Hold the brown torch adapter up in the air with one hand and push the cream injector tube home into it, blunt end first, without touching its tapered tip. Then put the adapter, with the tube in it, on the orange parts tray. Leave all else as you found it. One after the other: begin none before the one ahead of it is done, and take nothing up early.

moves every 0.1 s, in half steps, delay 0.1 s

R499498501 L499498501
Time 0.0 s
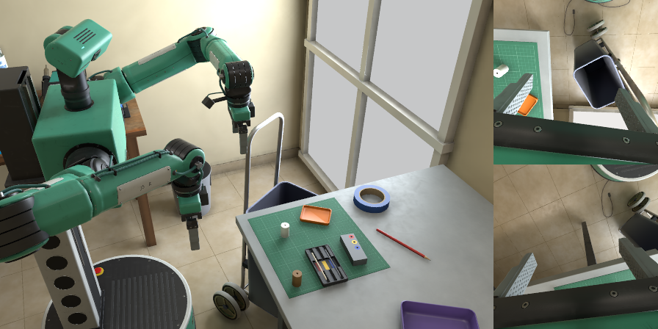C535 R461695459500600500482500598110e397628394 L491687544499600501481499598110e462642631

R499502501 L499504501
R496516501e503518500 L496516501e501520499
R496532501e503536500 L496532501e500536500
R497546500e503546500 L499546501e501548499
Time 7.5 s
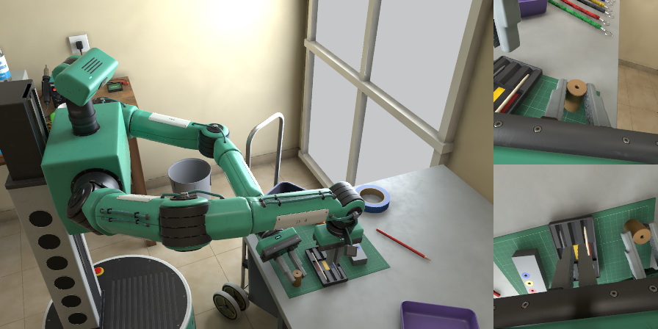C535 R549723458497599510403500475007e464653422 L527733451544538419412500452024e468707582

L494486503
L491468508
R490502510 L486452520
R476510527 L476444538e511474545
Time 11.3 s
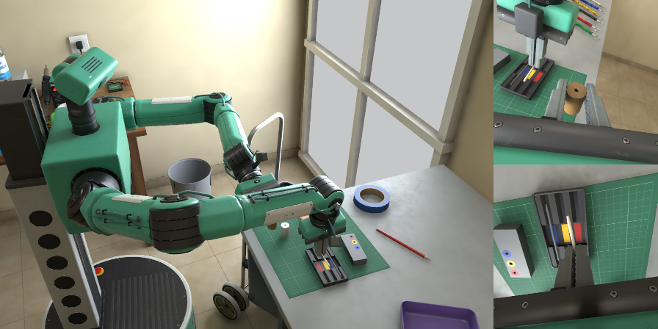C535 R543722469507599511407511464002e458651418 L514708479540544420412493452024e471690614

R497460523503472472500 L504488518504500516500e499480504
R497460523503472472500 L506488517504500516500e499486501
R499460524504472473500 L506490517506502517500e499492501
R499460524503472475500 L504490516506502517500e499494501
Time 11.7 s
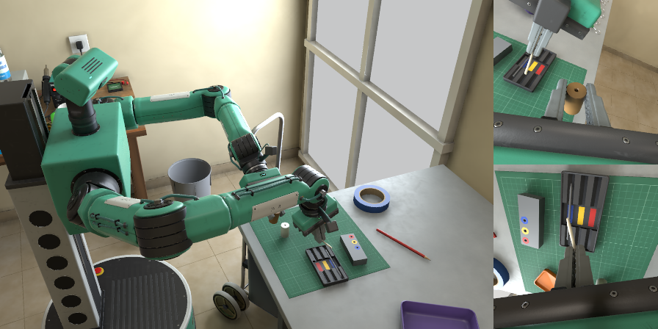C535 R543715474525595517421530447002e452651412 L515706483535551421414485452024e470687615

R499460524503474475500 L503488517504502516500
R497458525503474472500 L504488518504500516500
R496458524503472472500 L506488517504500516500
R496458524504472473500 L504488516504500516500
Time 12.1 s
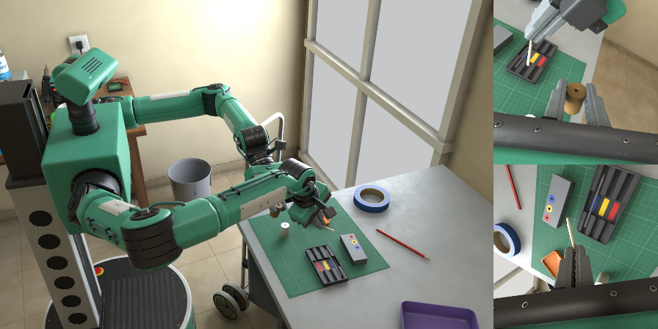C535 R543706478539589525440545433002e447653408 L517705486527557423416476452024e470685615

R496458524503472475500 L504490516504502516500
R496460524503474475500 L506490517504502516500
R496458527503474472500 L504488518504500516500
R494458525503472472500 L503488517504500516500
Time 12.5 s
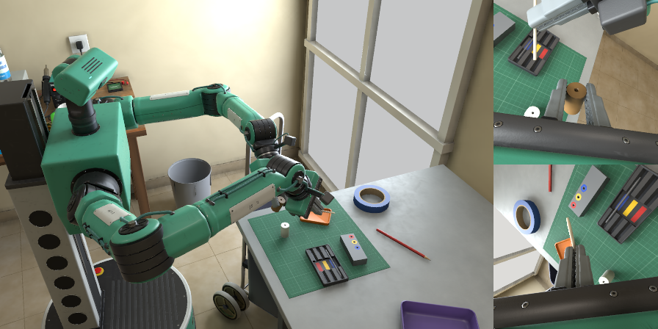C535 R542698483549580536464556425002e444656404 L518703489520563425419468452024e470685614

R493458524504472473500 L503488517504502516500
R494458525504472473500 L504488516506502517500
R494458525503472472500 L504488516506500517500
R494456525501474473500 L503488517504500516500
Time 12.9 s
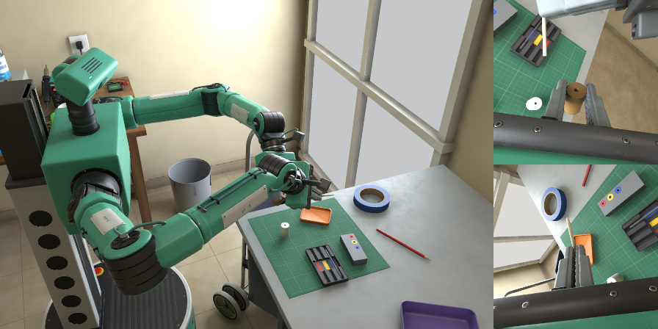C535 R542690488556568548492562422002e441660400 L520701493511568427423460451024e470684612

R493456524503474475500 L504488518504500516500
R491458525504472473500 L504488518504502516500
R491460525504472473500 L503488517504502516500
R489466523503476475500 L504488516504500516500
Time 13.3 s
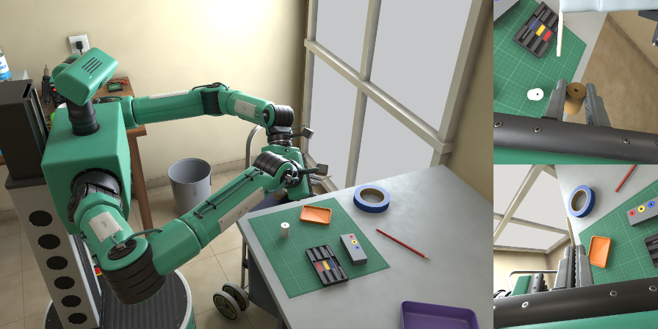C535 R541681493557556561520562424002e441664399 L521698496503571429427453450024e470683610

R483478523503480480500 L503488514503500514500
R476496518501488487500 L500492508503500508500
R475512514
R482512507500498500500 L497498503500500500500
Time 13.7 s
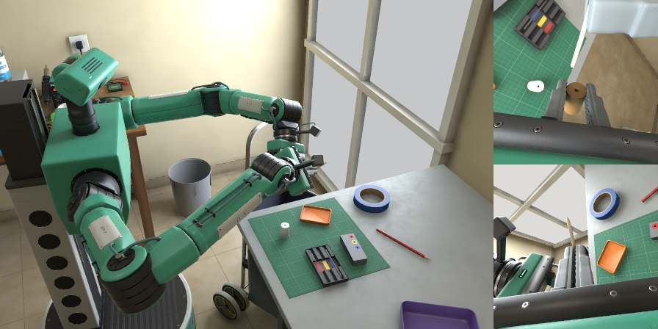C535 R537678497556548568537559428002e439667397 L522697498497572431432448449024e470682608

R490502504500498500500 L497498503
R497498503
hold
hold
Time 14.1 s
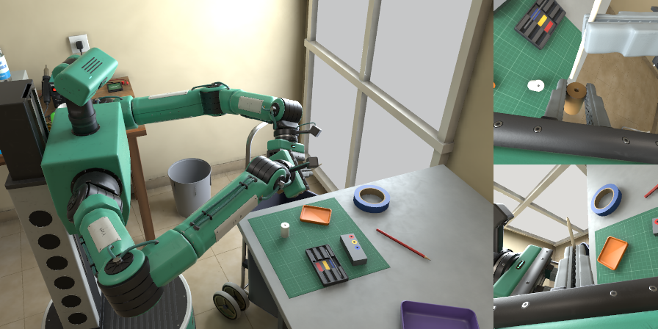C535 R536680498555548568537559429002e439667397 L522697498497572431432448449024e470682608

hold
R493500501499498504500
R487502501496494507500
R486504503496492510500
R486504503496494510500
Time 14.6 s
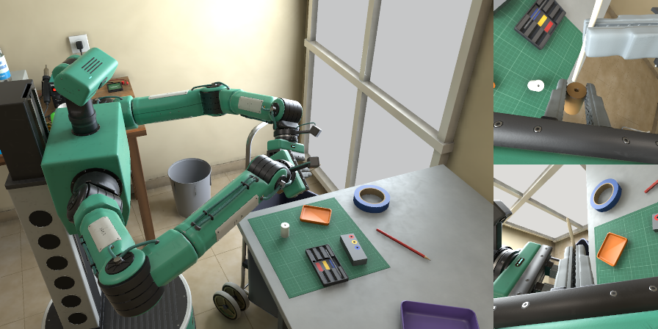C535 R534680498550552569537560429002e440667397 L522697498497572431432448449024e470682608

R487504504497496506500
R490502504497498503500
R493502501499498501500
hold
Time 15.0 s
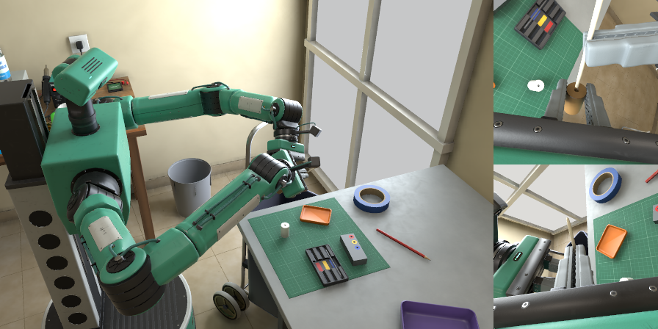C535 R533682498547554569537560429002e440667397 L522697498497572431432448449024e470682608

hold
R497496503
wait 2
R494498503
R493500504499500499500
R492502503
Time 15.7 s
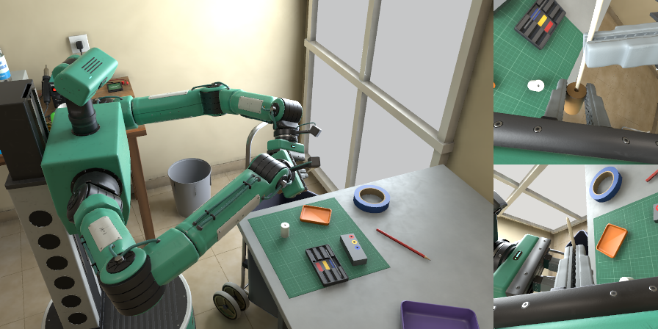C535 R532682498547554570537560429002e440667397 L522697498497572431432448449024e470682608

R492504503
R492504503
R492504503
hold
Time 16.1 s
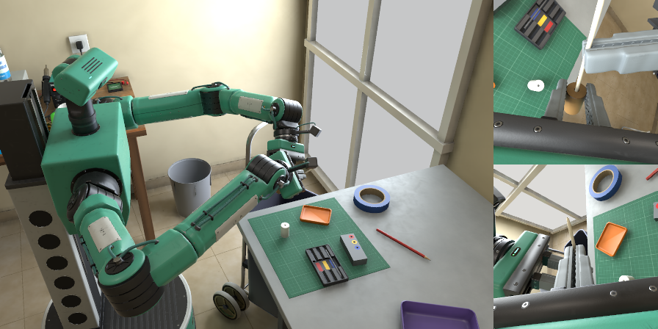C535 R531683498548554569537559428002e439667396 L522697498496572431432448449024e470682608

hold
hold
hold
R493502504
R489506506
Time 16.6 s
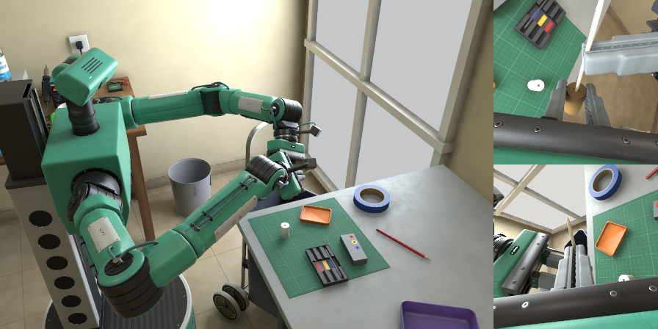C535 R531683499548554569537559428002e439668396 L522697498496572431432448449024e470682608

R486508506
R486508506
R486508506
R486508508
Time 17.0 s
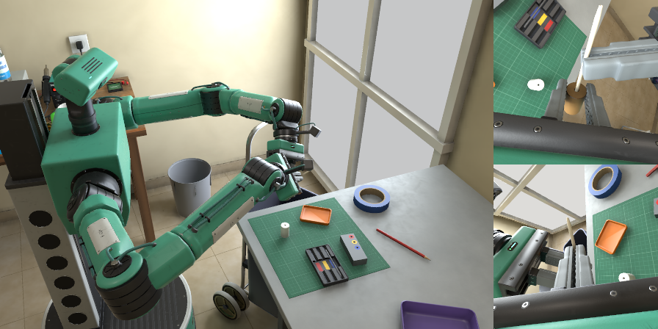C535 R529685499548554569537559428002e438668396 L522697498496573431432448449024e470682608

R486508508
R486508508
R486510508
R487506507
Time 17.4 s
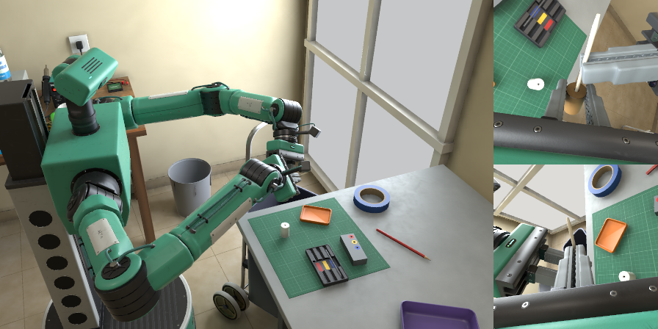C535 R528686499549554569537559428002e437669395 L521698498496573432432448449024e470682608

hold
hold
R490506507
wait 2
R494500506
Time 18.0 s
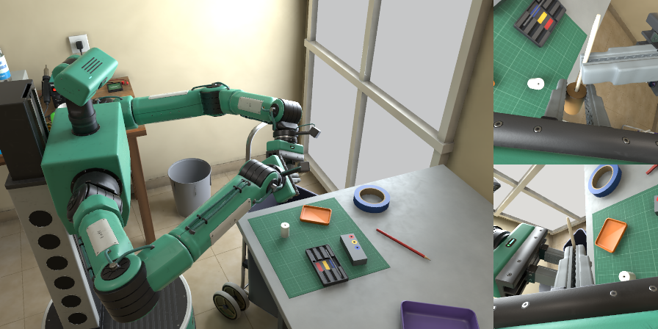C535 R528686499549554569537559428002e437669395 L521698498496573432432448449024e470682608

R499496504
R501494504
R503494503
R501492501
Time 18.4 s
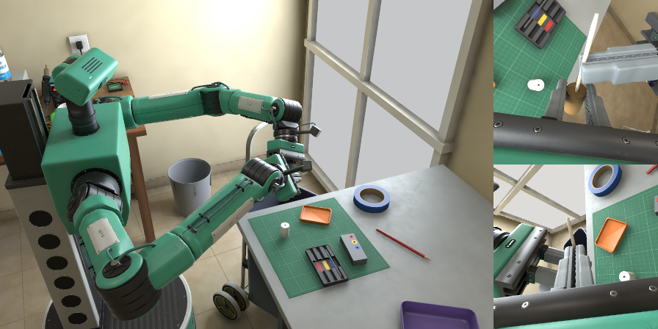C535 R529685499547555569537559428002e438668396 L522697498497572431432448449024e470682608

hold
R499494501
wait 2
R499494501501500499524
hold
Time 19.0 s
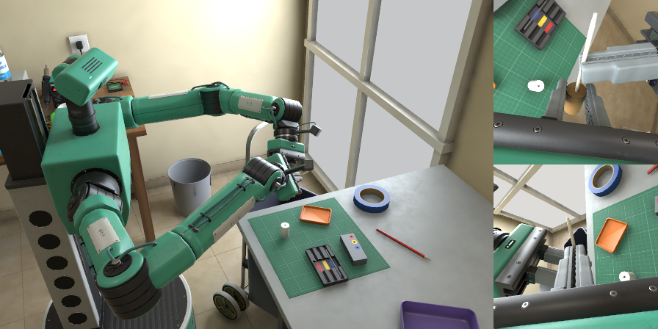C535 R529685499547555569537559428002e438668396 L522697498497572431432448449024e470682608

hold
R499500501
R492494494
R479482479
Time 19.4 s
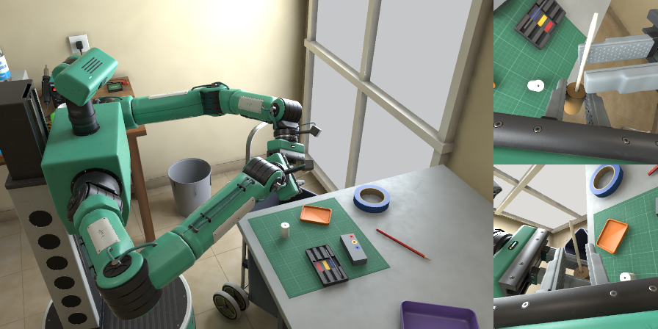C535 R529685499547554570537559429026e438669396 L522697498497572431432448449024e470682608

R466468460
R458460449
R453456445 L501502504501496496500
R451456445 L511508509501490490500
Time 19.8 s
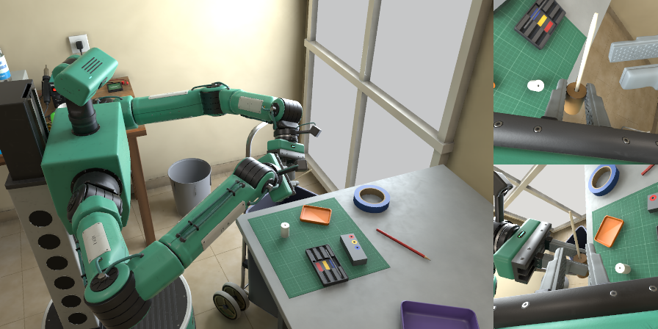C535 R522678490547554570537559429026e430675390 L522697498497572431432448449024e470682608

R455458449 L520516514503482483500
R462466456 L527520518503476477500
R475476472 L530524518504472476500
R486488489 L532526521504470473500
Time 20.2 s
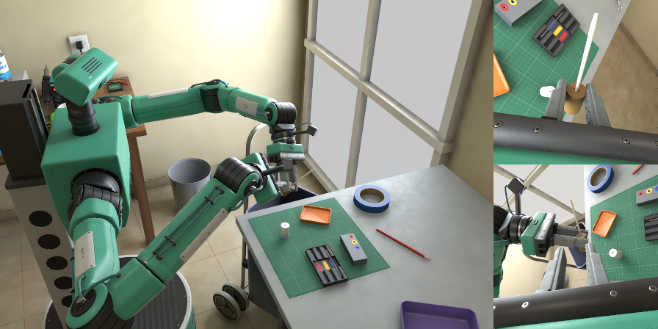C535 R514671479547554570538559429026e423681387 L527701501516573434434458438024e469680615

L532526521504470473500
L532524521504470473500
L531522523506470475500
L530522521507472473500
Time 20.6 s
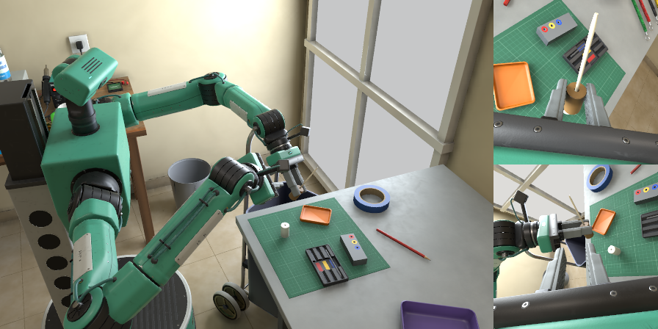C535 R513670479547554570538559429026e423682387 L535707505544569443442473423024e468674619

L531524523506470472500
L531524523504470473500
L530524524506470475500
L528522526506470475500
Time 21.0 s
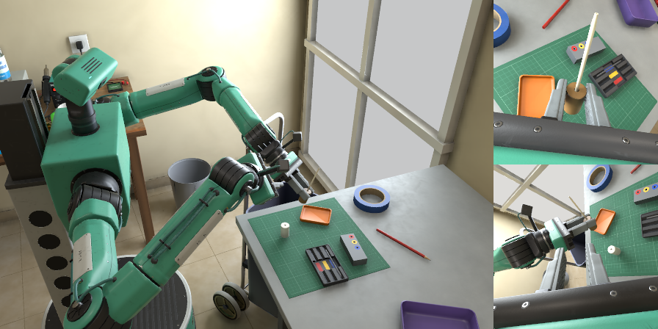C535 R513670479547554570538559429026e423682387 L542713510567560457456486411024e468672618

L528522526504470473500
L528522526504470473500
L525526523504470473500
L524530521504474476500e507526465
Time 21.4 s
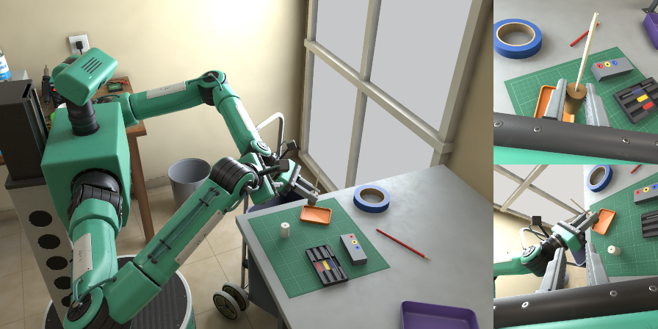C535 R513670479547554570537559429026e423682387 L548718514585547476475496403024e469676613

L516538516504480482500
L507542510
L499538504
hold
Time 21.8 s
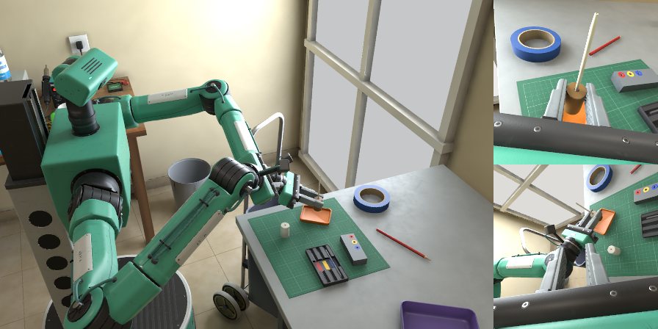C535 R513670479547554570538559429026e423682387 L551727517592538487486500401024e470682609

hold
hold
L499500501
L499504501
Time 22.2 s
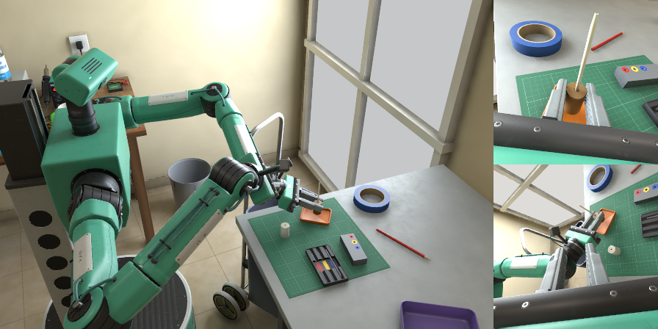C535 R513670479547554570538559429026e423682387 L551728517592538487486500401024e470683609

L499508501
L499508501
L497508503
L497508503
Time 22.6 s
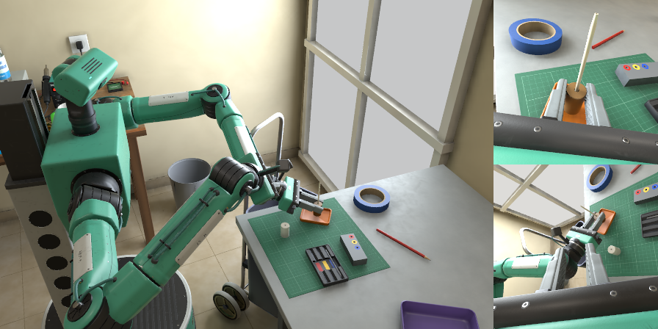C535 R513670479547554570538559429026e423682387 L551730517591538487486500401024e470684609

L499506501
L499506501
L499504501
L499504501
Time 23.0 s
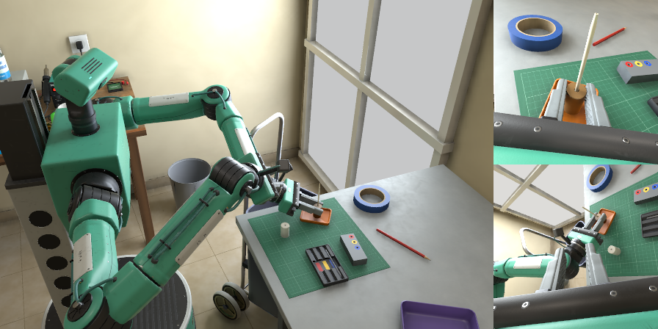C535 R513670479547554570538559429026e423682387 L551732517592538487486500401024e471685608

L499498501
hold
hold
hold
hold
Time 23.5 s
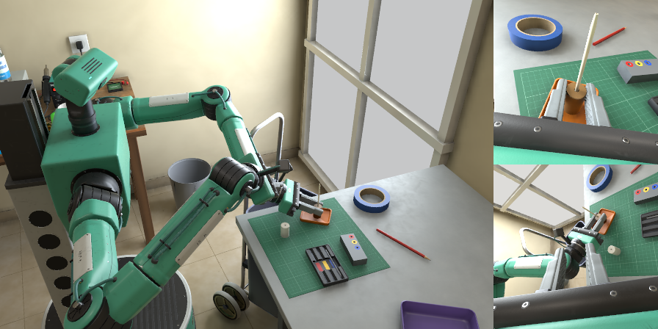C535 R513670479547554570538559429026e423682387 L552732517592538487486500401024e471685608

hold
L497498503499500499518
hold
hold
hold
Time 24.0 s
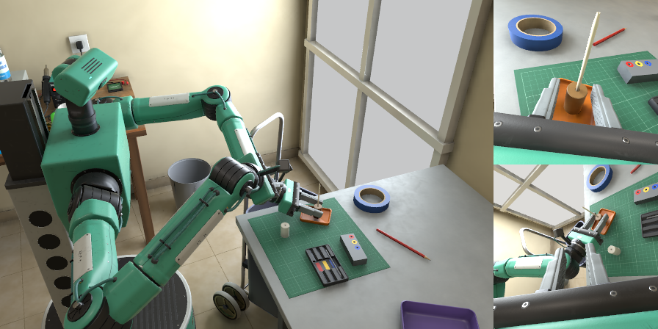C535 R513670479547554570538559429026e423682387 L551732517592538487486500401042e471685609

L492494500
L477486503
L463478506
L452470508
L448462507
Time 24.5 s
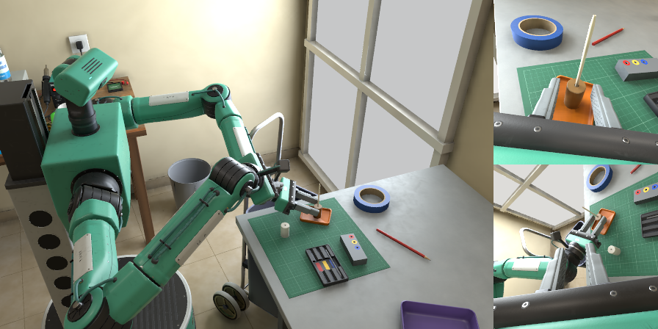C535 R513670479547554570538559429026e423682387 L546729518592537486485500401042e470683612

L449450508e493462516
L455446506
L463450506
L475464506
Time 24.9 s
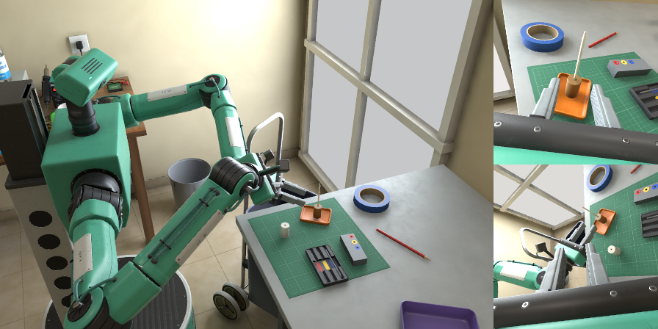C535 R513670479547554570538559429026e423682387 L536719519592537486485500401042e469675615

L487482504
hold
L497498500
hold
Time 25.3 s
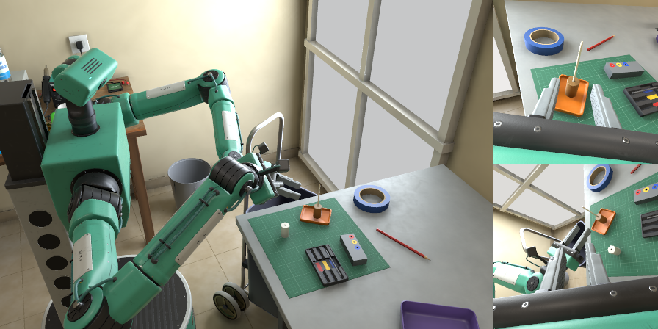C535 R513670479547554570538559429026e423682387 L534716520592538487486500401042e468674616

hold
hold
hold
hold
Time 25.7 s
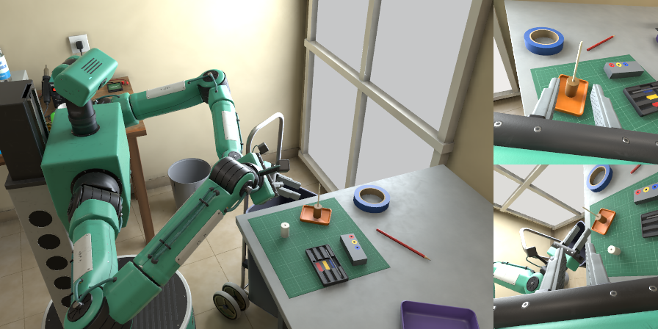C535 R513670479547554570538559429026e423682387 L534716520592538487486500401042e468674616

hold
hold
hold
hold
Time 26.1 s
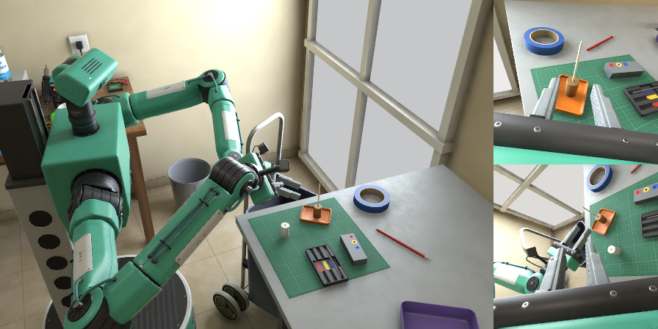C535 R513670479547554570538559429026e423682387 L534716520592538487486500401042e468674616

done
